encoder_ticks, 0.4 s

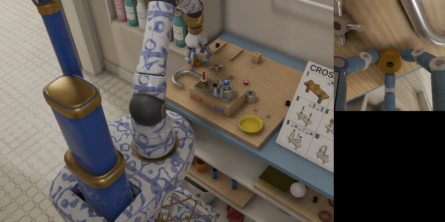R joints -24 40 -3 92 2 48 -94, 536 186 785, 1 0 -100, -41 91 -1, 40, tips 0 -27 147, 25 14 147, -23 14 146. Torso joints 432. Base. Camera -485 -652 1799, 49 52 -70, 65 -76 -10
1780,2506,2014,3092,2073,2591,973,40,0,-27,147,25,14,147,-23,14,146,432,0,0,2048

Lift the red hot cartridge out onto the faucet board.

1779,2479,2013,3089,2071,2621,980,42,0,-29,147,26,14,147,-24,15,146,432,0,0,2048
